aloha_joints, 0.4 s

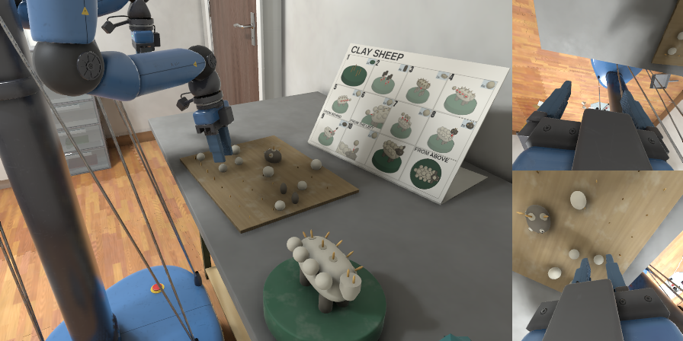R joints -38 -18 104 -11 -84 83, 294 -101 57, 13 -13 -98, -70 -71 0, 31. L joints 0 -40 142 0 -106 0, 177 216 201, -7 0 -100, 0 -100 0, 94. Torso joints 831. Base. Camera 59 -916 454, 32 82 -47, 92 -38 -4
[-0.005, -0.702, 2.481, -0.004, -1.850, 0.006, 1.00, -0.660, -0.320, 1.811, -0.184, -1.471, 1.456, 0.33, 0.831, 0.000, 0.000, 0.000]

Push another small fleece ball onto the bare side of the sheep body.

[-0.003, -0.702, 2.481, -0.003, -1.850, 0.004, 1.00, -0.662, -0.318, 1.806, -0.178, -1.468, 1.456, 0.33, 0.831, 0.000, 0.000, 0.000]
